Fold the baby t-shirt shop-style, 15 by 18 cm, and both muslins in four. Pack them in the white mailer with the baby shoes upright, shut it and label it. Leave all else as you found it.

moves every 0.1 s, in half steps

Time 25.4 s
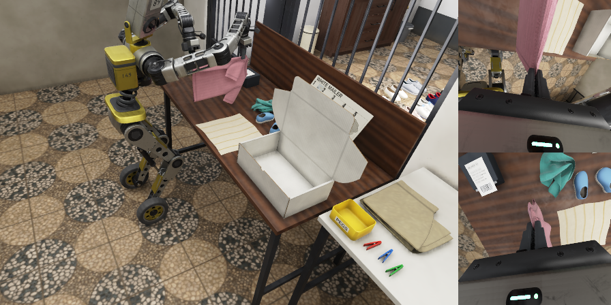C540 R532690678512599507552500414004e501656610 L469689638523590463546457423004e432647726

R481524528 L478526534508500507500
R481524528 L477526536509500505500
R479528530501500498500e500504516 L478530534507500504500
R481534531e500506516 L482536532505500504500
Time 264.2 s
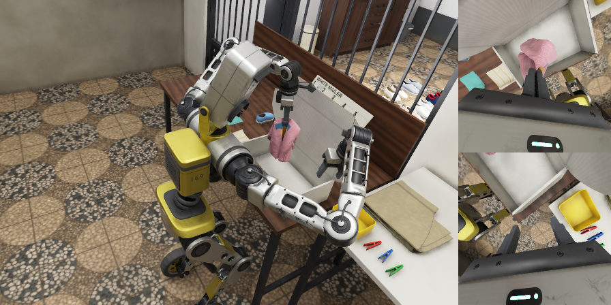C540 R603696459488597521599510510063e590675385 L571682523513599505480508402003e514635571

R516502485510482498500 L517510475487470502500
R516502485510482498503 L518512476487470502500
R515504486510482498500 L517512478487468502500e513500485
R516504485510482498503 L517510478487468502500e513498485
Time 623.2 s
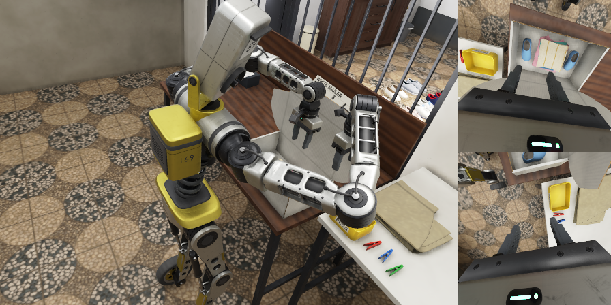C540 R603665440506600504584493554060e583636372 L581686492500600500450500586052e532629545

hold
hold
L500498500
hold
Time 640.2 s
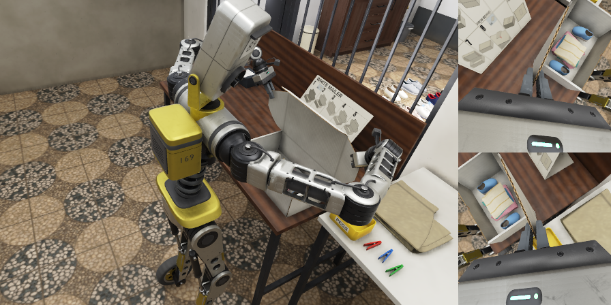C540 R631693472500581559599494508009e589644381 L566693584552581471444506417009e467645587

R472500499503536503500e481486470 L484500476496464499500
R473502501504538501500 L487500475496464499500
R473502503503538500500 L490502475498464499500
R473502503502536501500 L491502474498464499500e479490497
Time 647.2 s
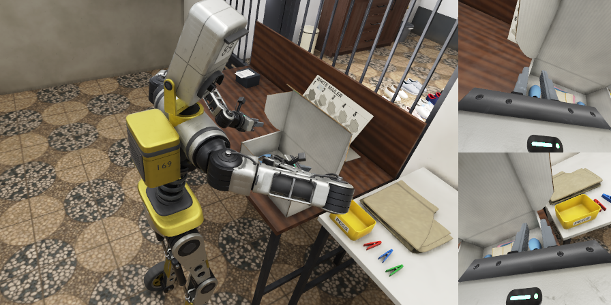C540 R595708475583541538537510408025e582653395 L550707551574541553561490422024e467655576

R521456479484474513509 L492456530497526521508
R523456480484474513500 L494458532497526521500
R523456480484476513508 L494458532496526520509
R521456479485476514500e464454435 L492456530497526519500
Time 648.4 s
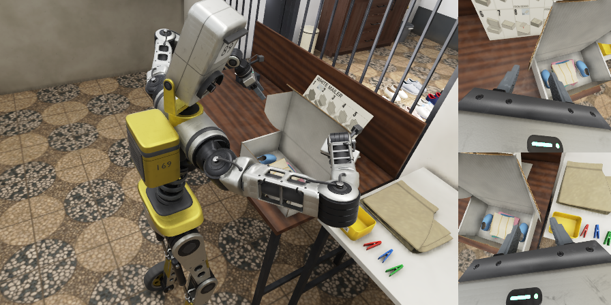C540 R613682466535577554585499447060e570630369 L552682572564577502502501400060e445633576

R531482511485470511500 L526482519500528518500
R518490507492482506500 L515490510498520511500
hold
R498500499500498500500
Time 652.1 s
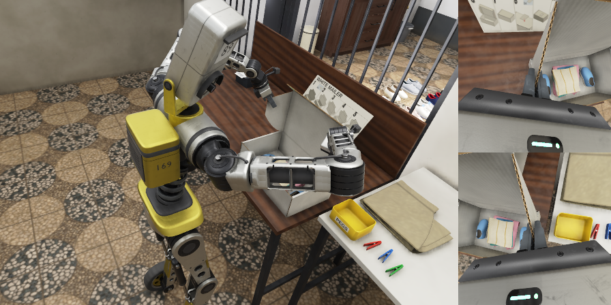C540 R617694480537582544576500435003e578628390 L566694567556582511519500402003e467629574

R484500515500538500500 L506500478500464500500
R486500517499536502500 L507500480499464502500
R488500516500534500500 L509500481500464500500
R487502515500532500500e500484545 L507500480500466500500
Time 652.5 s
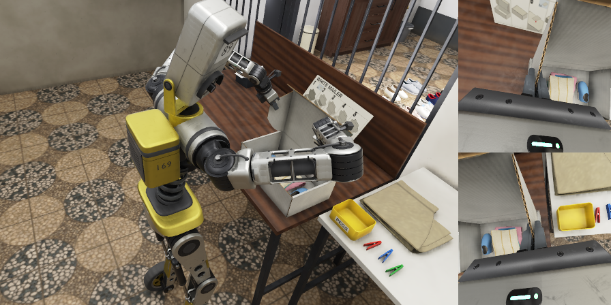C540 R614694484547582532556500417003e579625399 L568694563551582525544500410003e475627571

R487504509503528497500e500488537 L502504483503474497500
R483506504505522491500 L495506485504480493500
R478512494506512487500 L485512484508488488500
R476516488509504484500 L478516486510496482500e490506505
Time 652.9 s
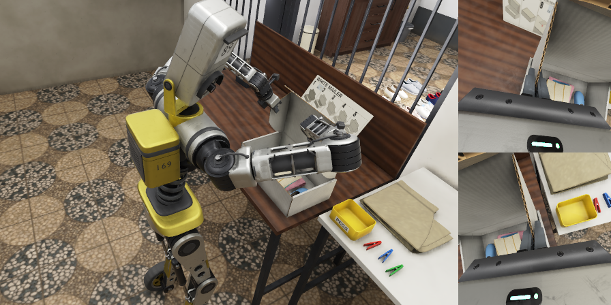C540 R610695485557578527543500410003e579624404 L567696559552578536557500418003e478627570

R476520485511500481500e507530482 L474520488511500481500
R476520485511500481500e510544482 L474520488510498482500
R478522486510502482500 L476522488509498484500e492540512
R478522486510502482500 L476522488510498482500e490552515
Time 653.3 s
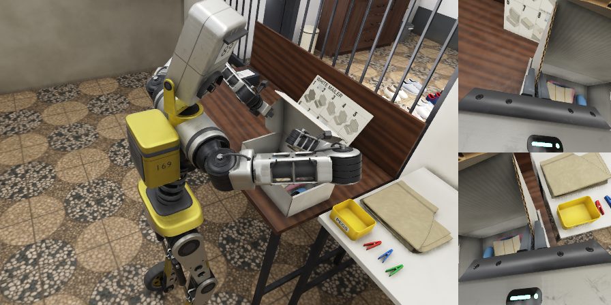C540 R605700482567566534543502410003e581631400 L562699556563565542557498418003e475632572

R481522489509502484500 L479522490509498484500e494546510
R485520490507502485500e507538498 L484520491508498488500
R491512492e504530495 L490514494504500493500
R497506497e501510498 L496506499
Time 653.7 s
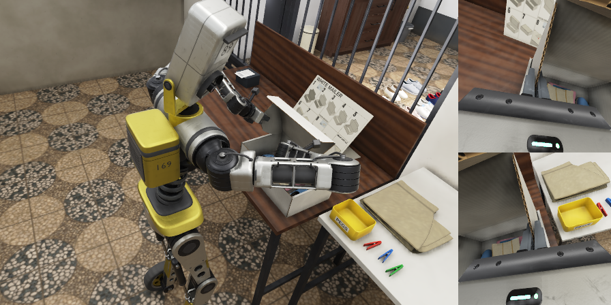C540 R601703480574556538543503410003e582638399 L558703554569556546557497418003e474639574

R500502500499502502500
L500502500499498502500
hold
hold
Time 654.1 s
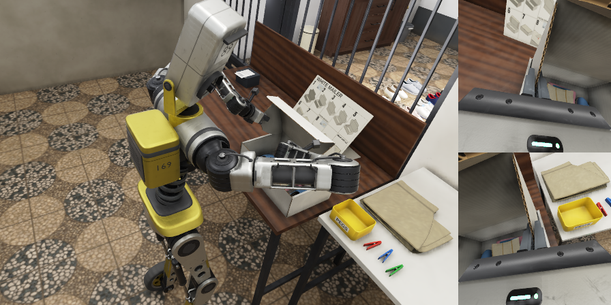C540 R601703480574556537543503410003e582639399 L558703554570555546557497418003e474640574

R492514493504500493500 L490514496504498493500
R485524490509500484500e504544501 L484524491507498485500e499544504
R484528488510502482500e504560501 L481530491510500482500e495560503
R485528490510502482500 L482530493510500482500
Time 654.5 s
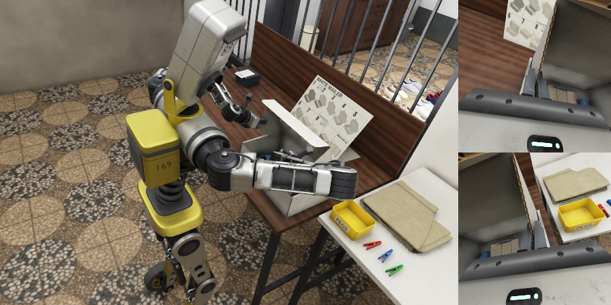C540 R599706478578547540544504410003e583646399 L556706553574547548556496418003e474648575

R485528490511502481500e499560504 L484530491510498482500e500558497
R487530491511502481500e494566500 L484530491510498482500e497564495
R487530491510502482500e491568498 L485532493510498482500e498558493
R488530492510502482500e489566498 L487532494510498482500e498556490
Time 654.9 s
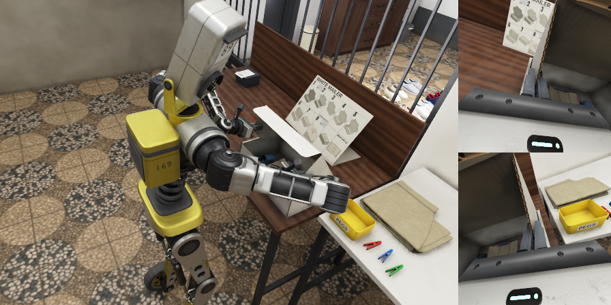C540 R595713476585529544545505411003e582660400 L552713550580529552555495417003e473660573

R488530492510502482500e484564497 L488532495510500482500e494558489
R490530494510500482500e483560496 L487532497510500482500e495550488
R491528495509500484500e480554493 L489530498509500484500e496546486
R492528493506500484500e480550493 L491530498509500487500e492546485
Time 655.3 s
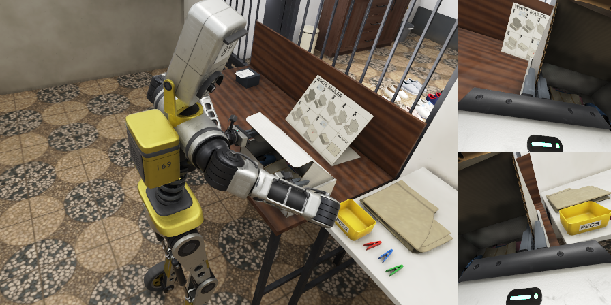C540 R593720475588513546546506411003e578674399 L550719549584512553554495416003e472672571

R495526493506498484500e479546490 L491528498509500487500e493542486
R497524495505498485500e479540490 L493526499508502488500e493538486
R498514496e488524495 L496518499505500494500e494522492
R498506499
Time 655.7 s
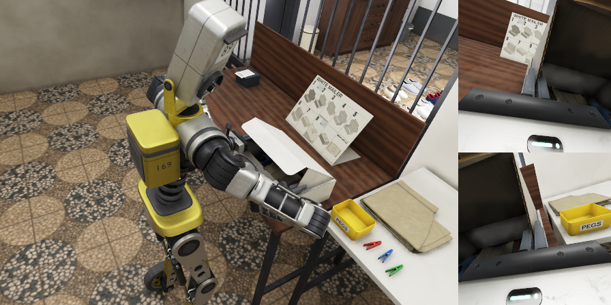C540 R592724474588501548548504412003e574682397 L548724549585501553553496415003e471679568

L498504499499500502500
hold
R500500500499502502509
R501500498
hold
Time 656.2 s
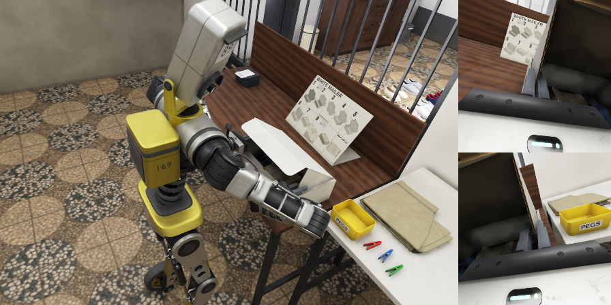C540 R592725474588501548547504412012e574682397 L548724549585501553553496415003e471679568

hold
R500500500502500501510
L500502500
R498500499500500500500
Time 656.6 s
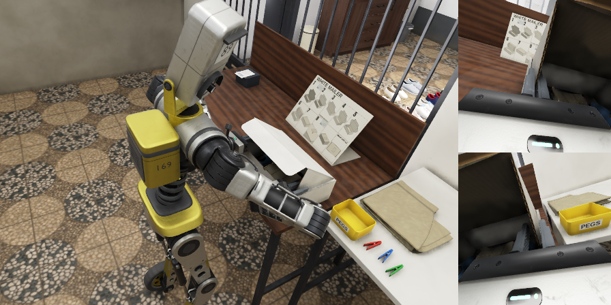C540 R592725473588502547547505412022e574682397 L548724549585501553553496415003e471680568

R484498488
R466498478e489512482
R458498475e481522473
R459498477500500500503e478524470
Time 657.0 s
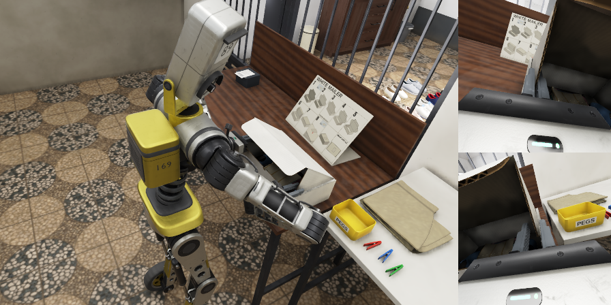C540 R587724470588502548547504412022e572684393 L548724549585501553553496415003e471679568

R459498477e477524469
R461496477e477522472
R476498485e486514483
hold
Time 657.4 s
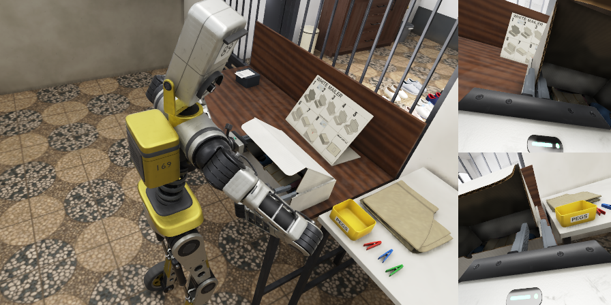C540 R579724465588502547547504412025e568689387 L548724549585501553553496415003e471679568

hold
hold
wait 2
R509494484488492495497
R518490468475486492500
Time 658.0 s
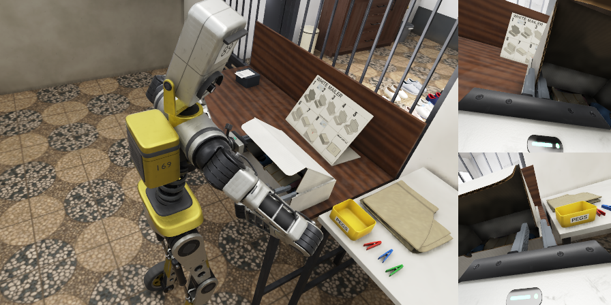C540 R579723464587502549549501413022e568687385 L548724549585501552552496415003e471679568

R523488459471484491500
R521488460471484491500
R521488460472484489500
R523488464471482491496e481442430
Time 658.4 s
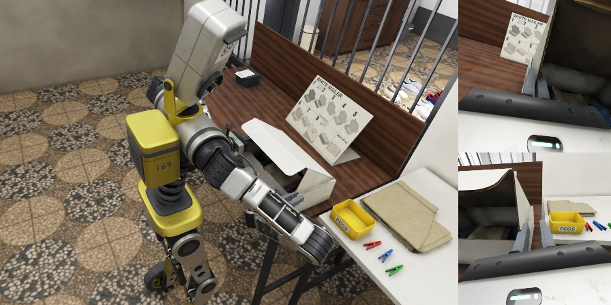C540 R584720455581508558559478422022e568674372 L548724549585501553553496415003e471679568

R524476478470482495500
R525462495469484499500
R526454504466484502500
R526454504468482504496
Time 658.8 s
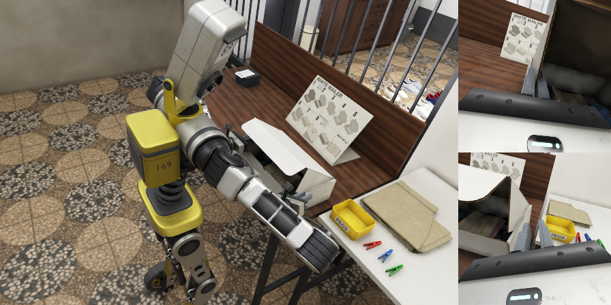C540 R589713453573522565567460438018e564661359 L548724549585501553553496415003e471679568

R524454503469482502500
R523456504469482502500
R523456504468482504500
R523458504469482505496
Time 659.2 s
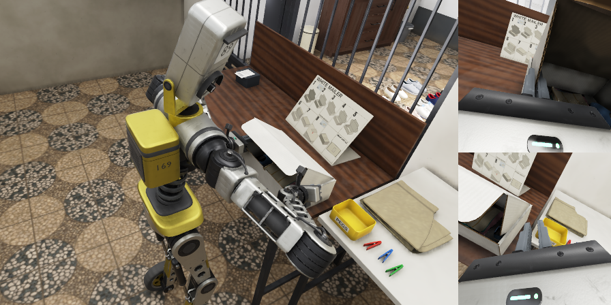C540 R594704453565537567574450456014e557652351 L548724549585501553553496415003e471679568

R517470520474482506500
R514484539474480509500
R511492549474478512500
R509492550474478512497
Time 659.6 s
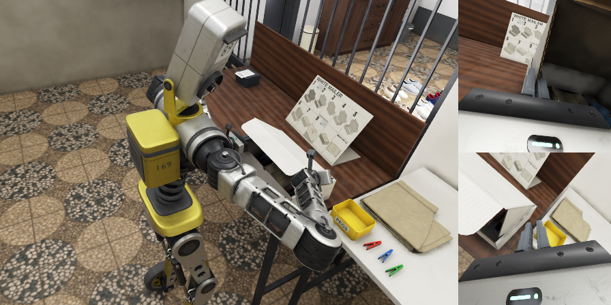C540 R598698460550556566583448481010e562648355 L548724549585501553553496415003e471679568

R509492548474480512500
R509492548474480512500e547456562
R509490545474478512500e542450568
R509490545474478512497
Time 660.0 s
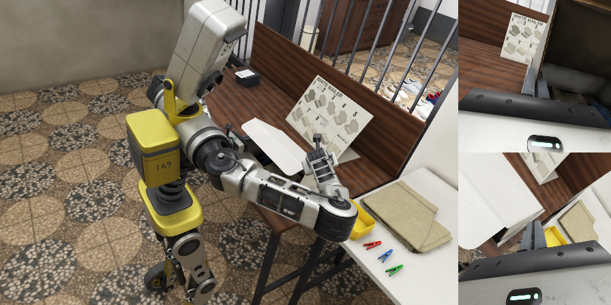C540 R600696471535572560588453505003e572639368 L548724549585501553553496415003e471679568

R509490545475480510500
R509490548477480512500
R507502559481482513500
R504518572487486512500
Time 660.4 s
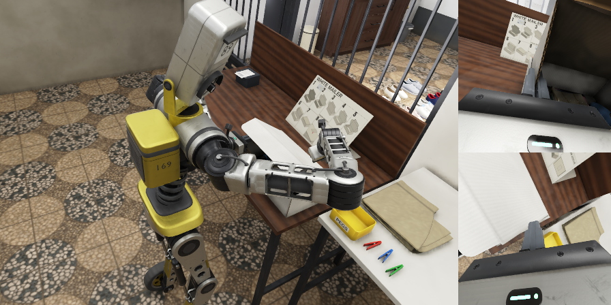C540 R602694482520584551590464525000e578632385 L548724549585501553553496415003e471679568

R503526579488490514500
R504528581490490512500e517504602
R504526581488490511500e510512601
R504526578488490511500e504522599
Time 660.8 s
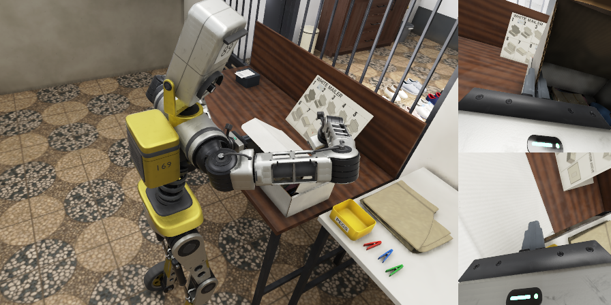C540 R603699497509589545590474534000e582634407 L548724549585501553553496415003e471679568

R506526579490490512500
R507526577489490509500
R505526573489492509500
R506522569491492511500
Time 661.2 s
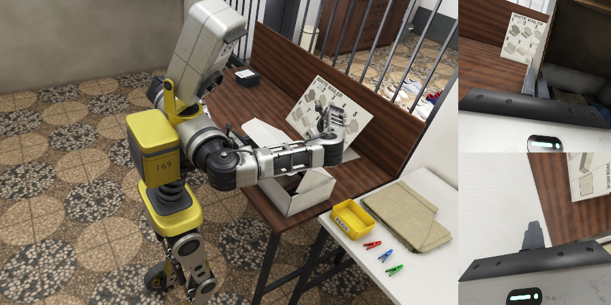C540 R604706516496593536589486544000e580642431 L548724549585501553553496415003e471679568

R497526553492494509500
R478536529493496508500
R465542512493496508500
R461544508491496508500
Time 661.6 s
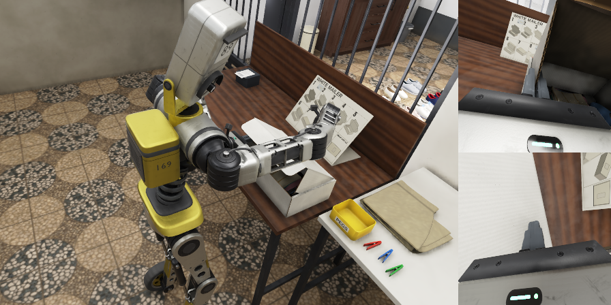C540 R599713524488595530587496549000e574649444 L548724549585501553553496415003e471679568

R469534508492498506500
R486516504
hold
hold
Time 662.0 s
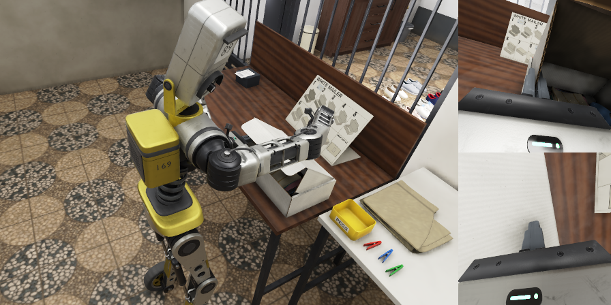C540 R595718525485595527587500550000e572652447 L548724549585501553553496415003e471679568

hold
hold
R498504499
R497508497
R495510496
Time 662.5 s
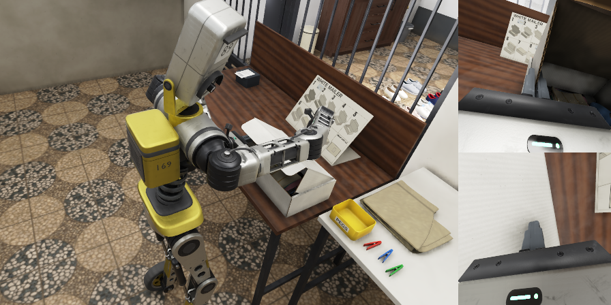C540 R595718525485595527587500550000e572652446 L548724549585501553553496415003e471679568

R494508498
hold
hold
L500502500499500502510
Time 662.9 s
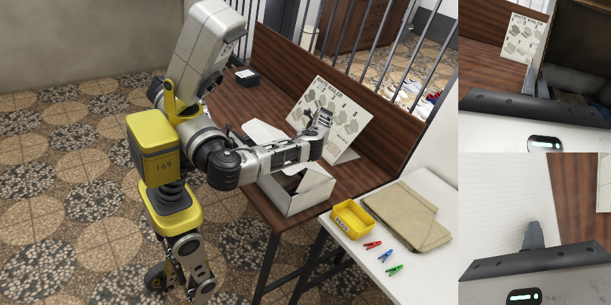C540 R594719525485595527587500550000e573652445 L548724549585501553553496415003e471679568

L499502502499500502509
hold
hold
L502498501498500499510
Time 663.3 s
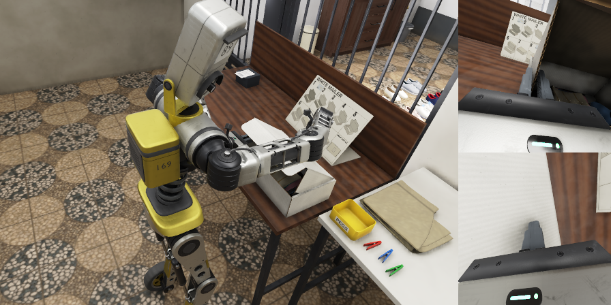C540 R594719525485595527587500550000e573652445 L548725549585502552553496415012e470679568

hold
L497498500
L481498491
L465498480e477514499
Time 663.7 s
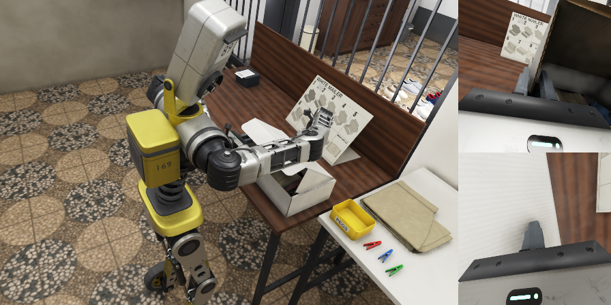C540 R594719524485595527587500550000e573652445 L546724549585502552552495415022e469679568

L457498476e467520498
L459496477500498500503e463522497
L459496477
L460498479
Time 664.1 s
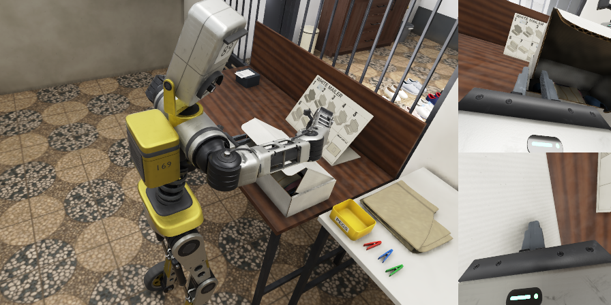C540 R594719525485595527587500550000e573652445 L537724543585502553553495415025e462683568

L476498488e481510497
L493500496
L500500500
hold
hold
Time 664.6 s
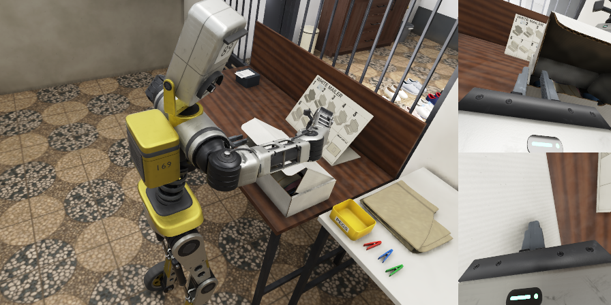C540 R594719524485595527587500550000e573652445 L534723542585502553553495415025e460685567

hold
L485490524499510507503
L471480546497520513505
L463478555495524515500
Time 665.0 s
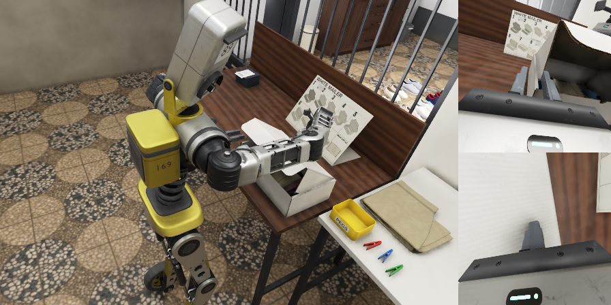C540 R594719524485595527587500550000e573652445 L530721548589508545545497411030e452677572

L467476551494522516500
L483470535490518518500
L501466520486512519504
L509464511483510522500
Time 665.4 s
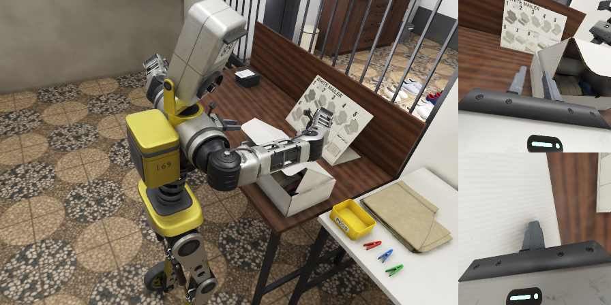C540 R594719524485595527587500550000e573652445 L527714555591524533535495406034e433660574

L511462509483510522500
L509462508483510522500
L509462508482510521504
L509464508483510520500
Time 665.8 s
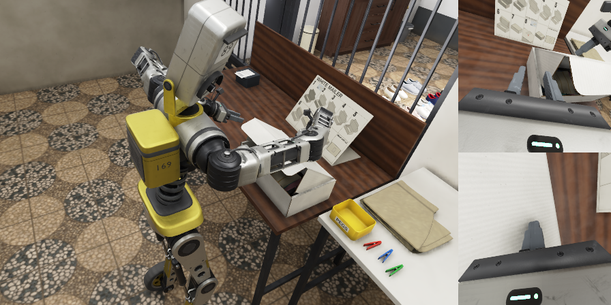C540 R594719524485595527587500550000e573652445 L529705557588543521529488405038e422652571

L506468508484510518500
L506470508484508518500
L506470508486508517500
L507470501486508519505
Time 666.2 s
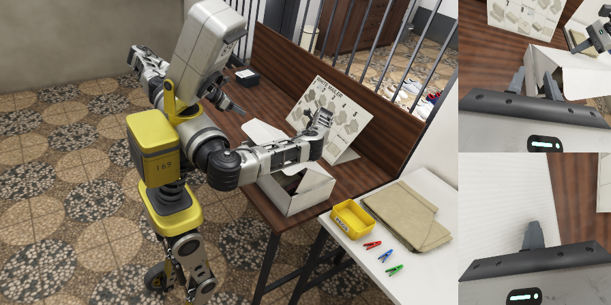C540 R594719524485595527587500550000e573652445 L531698559583555511525480405043e417650569

L514474478488502524500
L519478453488498529503
L519482445490496533500
L519480445490494533503
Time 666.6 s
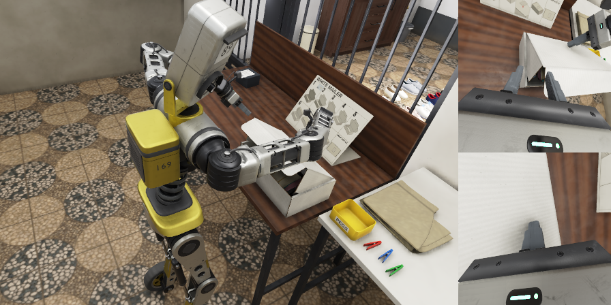C540 R594719524485595527587500550000e573652445 L535693549568573506531479407049e429647574

L517480446491494532500
L517478446491494532503
L517478446491494532500
L519480442492494530503
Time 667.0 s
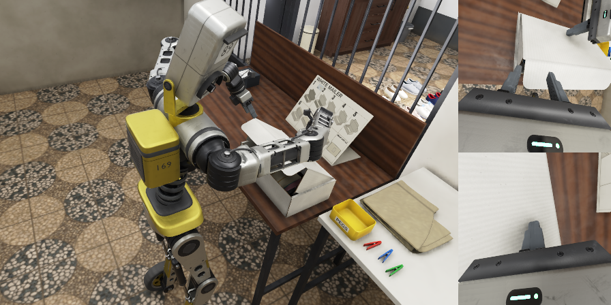C540 R594719524485595527587500550000e573652446 L539688537549587503540481411055e450641577

L523494427496494529500e619462484
L526508412501494530500e634460471
Re500496500 L526514406504496530500e637468455
L526514406505496528505e630474441
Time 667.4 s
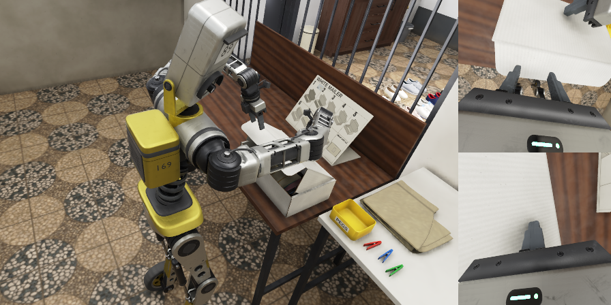C540 R594719524485595527587500550000e573652446 L544689518528596506547491412060e478633571

L527512404503496527500
L525516410502496525500
L516532432500498518500
L508542457496500510500
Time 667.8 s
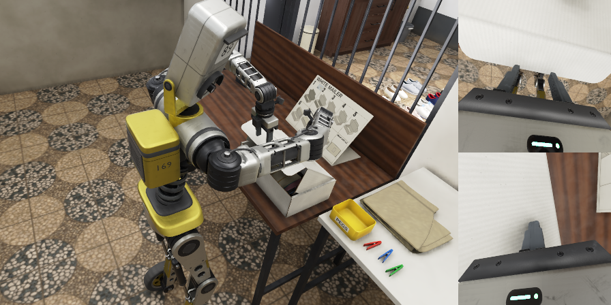C540 R594719524485595527587500550000e573652446 L549695501511599507550501414060e501632557

L503530481
L501510496
hold
hold
L502512501
